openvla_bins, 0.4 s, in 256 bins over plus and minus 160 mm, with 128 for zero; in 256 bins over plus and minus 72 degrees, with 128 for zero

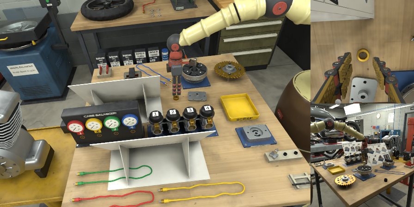R 115 -81 1134, 7 72 69, -8 -69 72, 44. Base. Camera 810, -8 -72 -69

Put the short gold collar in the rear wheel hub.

129 133 134 128 128 128 96 128 128 128
